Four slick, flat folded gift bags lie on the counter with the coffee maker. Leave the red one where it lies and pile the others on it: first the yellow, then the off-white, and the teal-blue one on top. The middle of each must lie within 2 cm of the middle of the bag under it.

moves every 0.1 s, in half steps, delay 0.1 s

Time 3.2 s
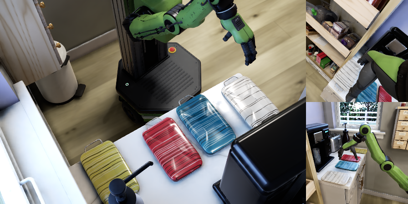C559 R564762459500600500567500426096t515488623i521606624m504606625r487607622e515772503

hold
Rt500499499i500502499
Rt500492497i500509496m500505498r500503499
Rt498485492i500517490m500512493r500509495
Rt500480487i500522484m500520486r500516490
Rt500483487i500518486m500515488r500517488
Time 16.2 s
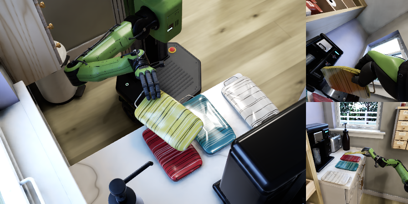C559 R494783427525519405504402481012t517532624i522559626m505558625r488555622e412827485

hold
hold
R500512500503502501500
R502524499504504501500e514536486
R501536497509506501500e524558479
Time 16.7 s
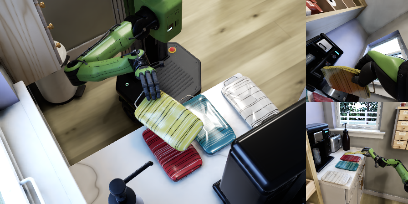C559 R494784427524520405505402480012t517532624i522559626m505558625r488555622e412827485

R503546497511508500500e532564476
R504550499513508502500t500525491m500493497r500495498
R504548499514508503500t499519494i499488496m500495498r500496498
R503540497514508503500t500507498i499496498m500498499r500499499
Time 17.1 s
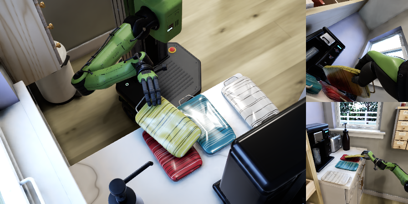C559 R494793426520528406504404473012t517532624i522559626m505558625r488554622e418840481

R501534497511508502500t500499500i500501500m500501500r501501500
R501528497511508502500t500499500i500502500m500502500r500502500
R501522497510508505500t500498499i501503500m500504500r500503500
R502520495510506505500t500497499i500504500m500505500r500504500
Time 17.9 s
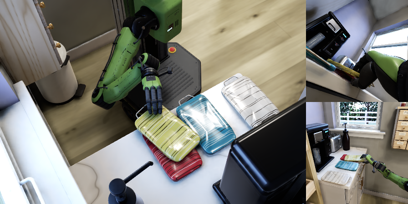C559 R495805426508544410505410457026t516525624i521567625m505566625r487565622e436858474

R491496535511508502500t499497501i500504500m500505500r500505500
R492494537513506502500t499497500i500504500m499505500r500504500
R491492535513504502500
R493484528
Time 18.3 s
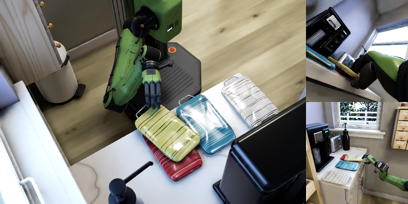C559 R493805433503551414504414449035t515522625i521572625m504572625r487573621e449860470

R496476518499500498500t500497500i500503500m500503500r500503500
R496474508495500498500
R499478503493498498500
R501488502
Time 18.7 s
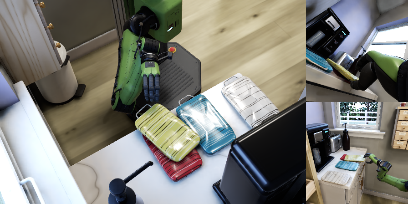C559 R492801437503552415503415448041t515519624i521575626m504575625r487576621e456857468

R500496500498500501500
hold
hold
R503502497498500501500
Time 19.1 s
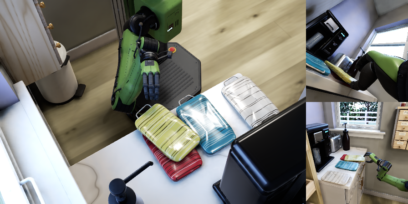C559 R492799437503551414503414450042t515518624i521576626m504576625r487576621e456857468

R507502491496498501500
R511500483494496502500
R514500480494496500500
R517502481496494499500
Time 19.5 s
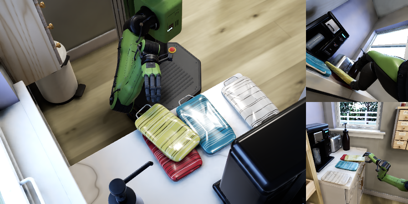C559 R494799434504548412505412452042t515518624i521576626m504576625r487576621e454858468

R519500482497494499500
R523500481497494499500
R522500479497494499500
R520500480497494499500
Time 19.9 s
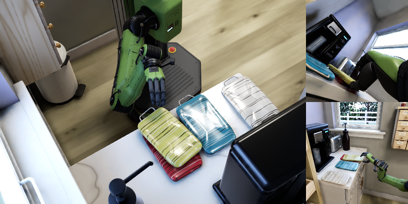C559 R498799430509546412507411454042t515518624i521576626m504576625r487576621e454860469

R520500480499494498500
R520500480499494498500
R519500481497494499500
R519500482497494499500
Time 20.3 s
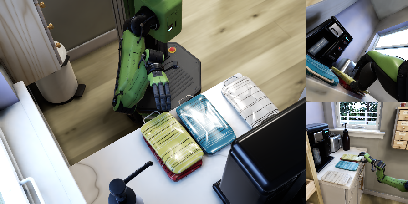C559 R503799425513545412508411455042t515518624i521576626m504576625r487576621e457862469

R519500482499494498500
R516500486499496498500
R511500490499496498500
R506500494
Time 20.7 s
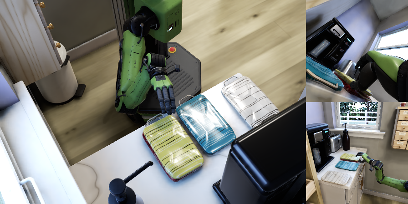C559 R506799422517544412509410456042t515518624i521576626m504576625r487576621e459864470

hold
hold
hold
R499492504
R500484511499500498500t500498500i500502500m500502500r500502500
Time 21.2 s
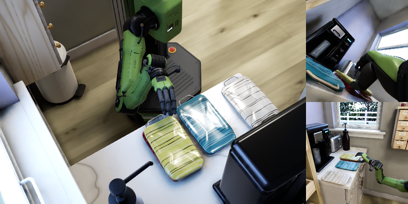C559 R507799421517544412508410457042t515518624i521576626m504576625r487576621e460864470

R513474519498496494500
R530466525497490491500t500496500i500504500m500503500r500503500
R553462530500484487500t500494500i500506500m500505500r500506500
R570462535504478488500t500496500i500503500m500503500r500503500
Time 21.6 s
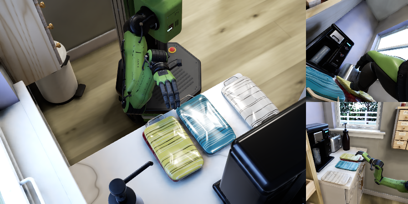C559 R511793426524542413506409458048t515515624i521579626m504579625r487579621e467863469

R586466537506474494500t500492500i500508500m500508500r500508500
R593474539508474497500t500497500i500503500m500503500r500503500
R596480542507474502500t500490500i500510500m500510500r500510500
R596484542508474506500t500497500i500502500m500503500r500503500
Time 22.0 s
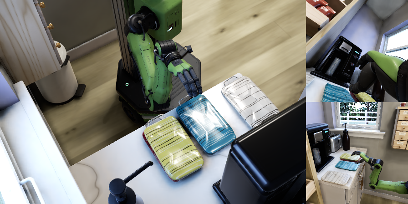C559 R530787434542545421510411455061t515509624i521585626m504585625r487586621e493859470

R596488544508474510500t500490500i500510500m500510500r500510500
R596494544507474514500t500496500i500503500m500503500r500503500
R591502542506476517500t500489500i500511500m500511500r500510500
R584510540504478518500t500496500i499503500m500504500r500504500
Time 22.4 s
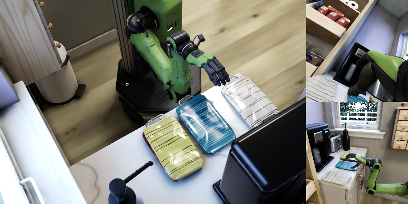C559 R552785443552554433527416453078t515500624i522594626m504593625r487594622e515853478

R566512531503482514500t501490499i500510499m500511500r500511500
R547510524503488509500t501490497i500509497m500510498r500510499
R522504513502494506500m500509499r500509499
hold
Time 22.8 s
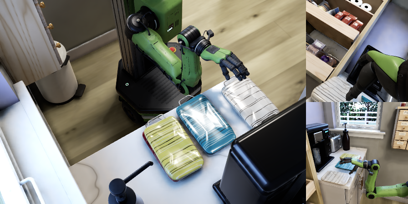C559 R564787449554560441540420455096t515490624i521604625m504604625r487605622e525850486

R501500502
hold
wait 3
R502500499
hold
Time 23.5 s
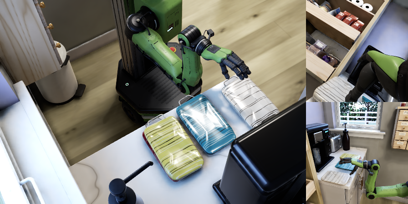C559 R564787450554560441541420456096t515485622i521608623m504608625r487609621e526850486

hold
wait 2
R500502500e497502503
Re492502507
Re493502509
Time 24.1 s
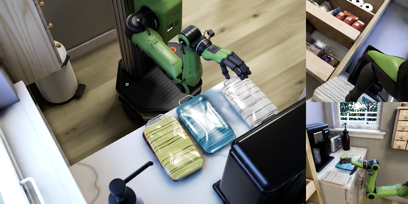C559 R565788450554560441541420456096t515485622i521608623m504608625r487609621e526850487

R500502500500500500500e497502503
Re494500506
Re491500510
Re491502510
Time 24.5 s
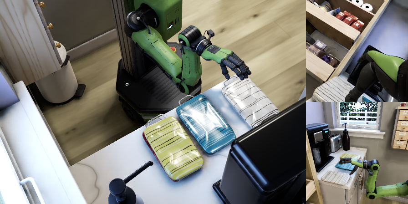C559 R564787450554560441541420456096t515485622i521608623m504608625r487609621e525850487

Re491502510
Re493502509
Re491500510
Re490500512
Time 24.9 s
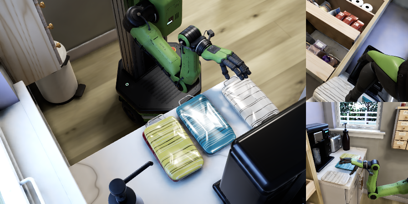C559 R564788450554560441541420456096t515485622i521608623m504608625r487609621e523851489

Re488500513
Re488500513
Re486500515
Re485498516
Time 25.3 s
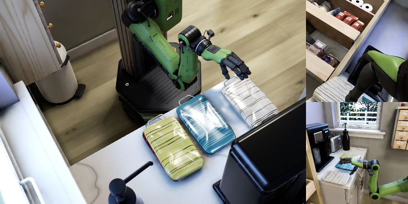C559 R564788450554560441541420456096t515485622i521608623m504608625r487609621e521850492

Re483498519
Re483498519
Re481498519
Re482496521
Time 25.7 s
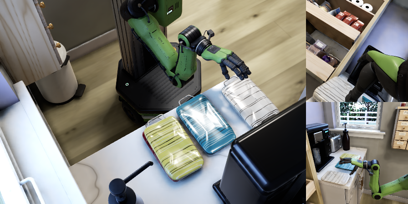C559 R564788450554560441541420456096t515485622i521608623m504608625r487609621e517850496

Re480494522
Re478494523
Re479494524
Re479492524
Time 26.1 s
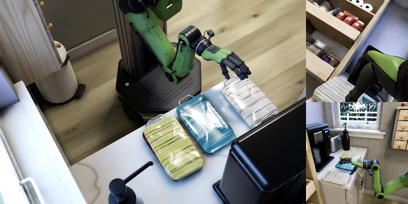C559 R564788450554560441541420456096t515485622i521608623m504608625r487609621e513848501

Re477490525
Re477488525
Re477488525
Re477488525
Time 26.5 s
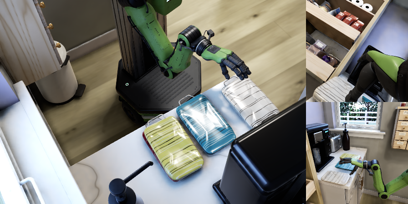C559 R564788450554560441541420456096t515485622i521608623m504608625r487609621e508846506

Re477486525
Re477484525
Re477484525
Re477482525
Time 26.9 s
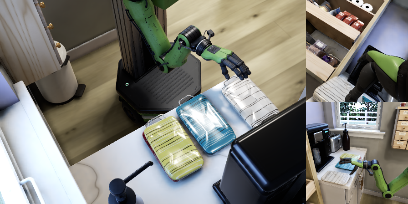C559 R564788450554560441541420456096t515485622i521608623m504608625r487609621e503843511

Re477480525
Re477478525
Re477478525
Re477476525
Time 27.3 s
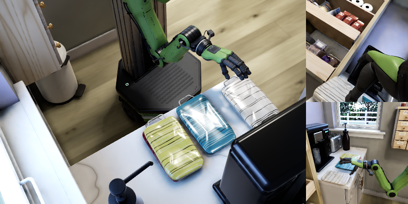C559 R565788450554560441541420456096t515485622i521608623m504608625r487609621e498839517

Re477474525
Re477474525
Re479472524
Re478472523
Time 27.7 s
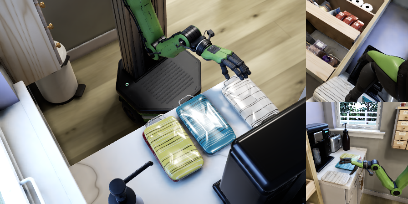C559 R565788450554560441541420456096t515485622i521608623m504608625r487609621e493833522

Re480470522
Re480470522
Re482468521
Re483470519
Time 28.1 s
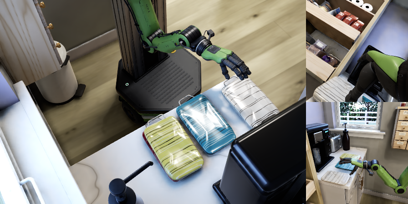C559 R565788450554560441541420456096t515485622i521608623m504608625r487609621e489827527

Re486474515
Re488476513
R500498500e490478512
Re491480510
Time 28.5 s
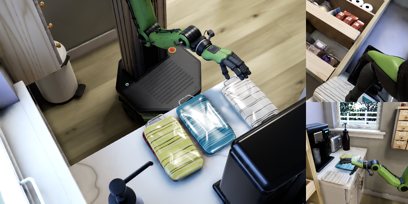C559 R565788450554560441541420456096t515485622i521608623m504608625r487609621e486821531

Re493482509
Re494482506
Re494484506
hold
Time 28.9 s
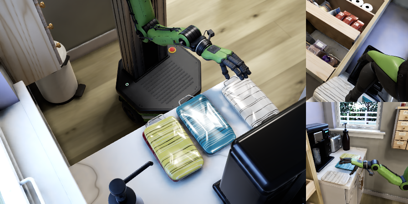C559 R565788450554560441541420456096t515485622i521608623m504608625r487609621e484816533

Re495490504
R500498500
Re497490503
hold
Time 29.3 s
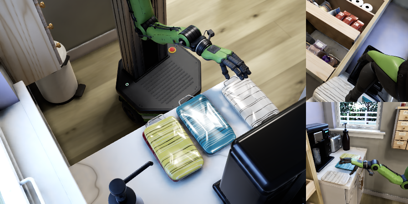C559 R564787450554560441541420456096t515485622i521608623m504608625r487609621e483814533

hold
hold
hold
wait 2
Re497492503
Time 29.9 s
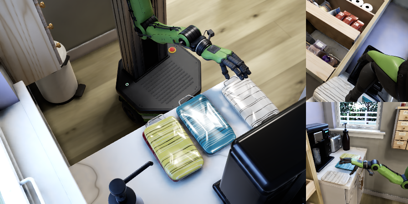C559 R564788450554560441541420456096t515485622i521608623m504608625r487609621e483814534

R500500500e494486506
Re494484506
Re494482506
Re493476509
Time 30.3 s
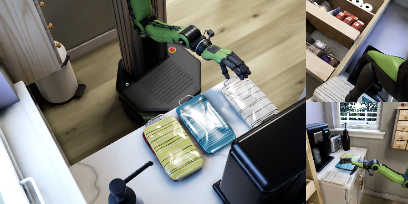C559 R564788450554560441541420456096t515485622i521608623m504608625r487609621e482811535

Re494480506
R500502500e491468512
Re488460513
Re488456513
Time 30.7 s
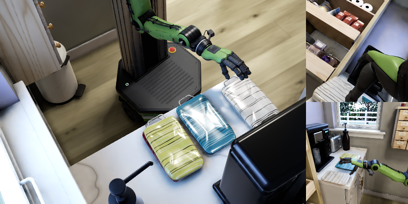C559 R564788450554560441541420456096t515485622i521608623m504608625r487609621e481806536

Re493466509
Re497486503
Re494468506
Re490446512
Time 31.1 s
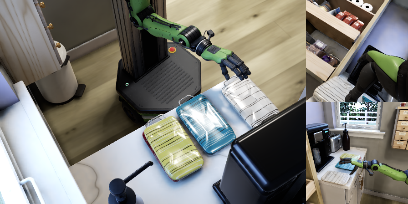C559 R565788450554560441541420456096t515485622i521608623m504608625r487609621e479802537

Re493464509
Re497486503
Re493454509
Re494462508
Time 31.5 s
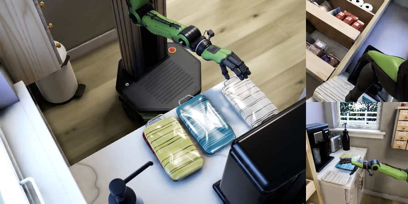C559 R564788450554560441541420456096t515485622i521608623m504608625r487609621e479798538

Re496472506
Re496470506
Re496470506
Re496470506
Re496470506
Re496470506
Re496470506
Re497482503
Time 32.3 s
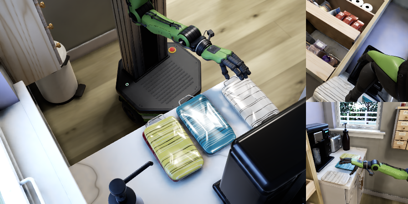C559 R564788450554560441541420456096t515485622i521608623m504608625r487609621e478797539

Re494452508
R501500502e496474506
Re496466506
Re496456506
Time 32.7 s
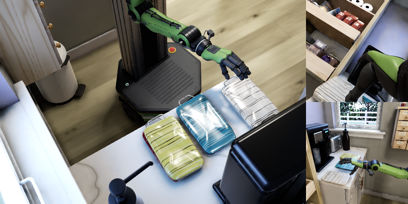C559 R564788450554560441541420456096t515485622i521608623m504608625r487609621e478794539

Re494446506
Re497464503
Re497454503
Re497446503
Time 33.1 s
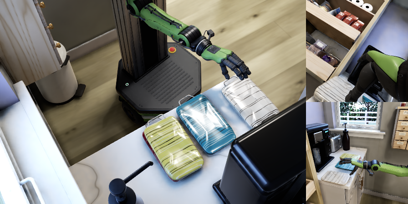C559 R565788450554560441541420456096t515485622i521608623m504608625r487609621e477787540

Re498462501
Re498472501
Re500470500
Re500484500
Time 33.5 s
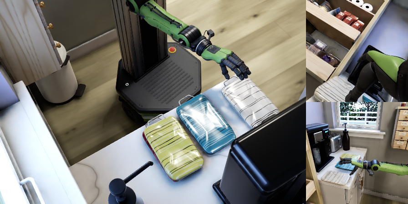C559 R564788450554560441541420456096t515485622i521608623m504608625r487609621e477783540

Re500454500
Re500462500
Re500472500
Re500482500
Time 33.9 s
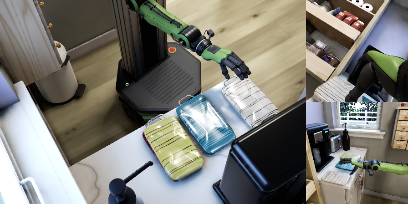C559 R565788450554560441541420456096t515485622i521608623m504608625r487609621e477781540

R500498500e500464500
Re500454500
Re502464499
R500500500e500484500
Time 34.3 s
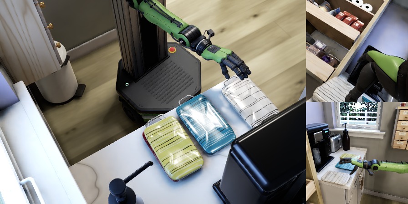C559 R564788450554560441541420456096t515485622i521608623m504608625r487609621e477776540

Re501464497
R500498500e501474497
Re501474497
Re501482497
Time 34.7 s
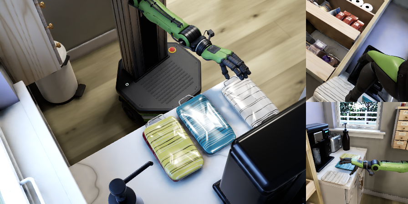C559 R564788450554560441541420456096t515485622i521608623m504608625r487609621e477773540

Re500492500
Re502490499
Re502490499
Re502490499
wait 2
R502500499i500501499m500502499r500502499
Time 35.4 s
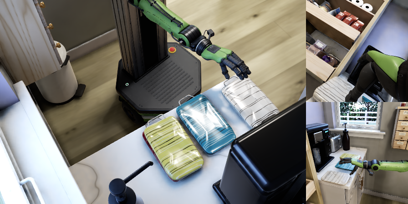C559 R564787450554560441541420456096t515485622i521608623m504608625r487609621e477772540

R511506500502500499500t500497498i500504498m500504498r500504498
R522514503504500501500t500496497i500505497m500505497r500505497
R529524504507500502500t500495497i500505497m501504497r500504497
R529528503508500504500
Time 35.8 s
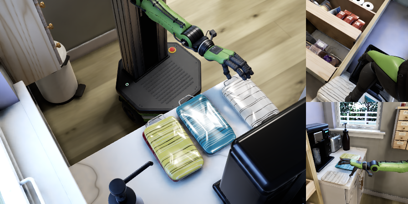C559 R567790450554562443541421454096t516482619i521612621m503612622r487613618e479772540

R518526502504500505500
R507522502502500506500m500501500
R501514504
R498506507498500501500
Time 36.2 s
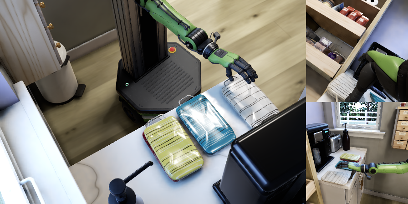C559 R571795451552565445544424452096t516480618i522614619m504614621r487614617e483771539

R488504519497500499500
R480502533499500496500
R470502547501502496500
R464502553501502496500
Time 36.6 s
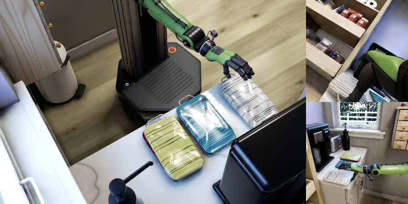C559 R568796456553563444542423453096t515480618i522614619m504615621r487614617e481772543

R468502548501502496500
R475500537499502496500
R483496523499502496500
R488492513496502495500
